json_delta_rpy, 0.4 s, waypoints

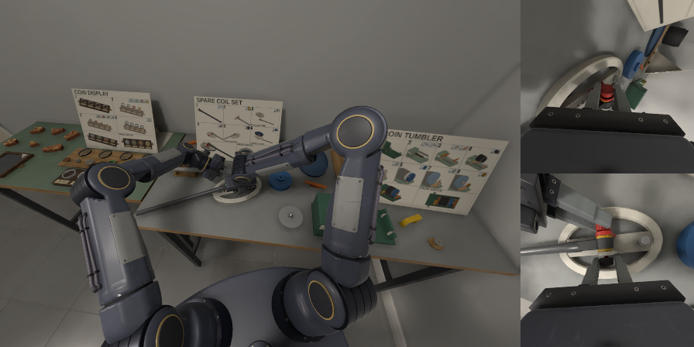R 486 -28 51, 35 10 -93, 7 -99 -7, 29. L 557 -15 51, -25 -77 -58, 5 -61 79, 24. Base. Camera 49 -18 649, 63 -15 -76, -23 -97 0

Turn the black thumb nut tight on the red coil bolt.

{"right": {"position": {"x": 1.5, "y": 10.4, "z": -11.9}, "rotation": {"roll": -1.0, "pitch": 12.9, "yaw": 1.2}}, "left": {"position": {"x": -0.1, "y": 0.2, "z": -0.2}, "rotation": {"roll": 0.0, "pitch": -0.1, "yaw": -0.1}, "grip": 0.00}, "base": {"forward": 0.1, "left": -0.1, "turn_left": 0.0}}
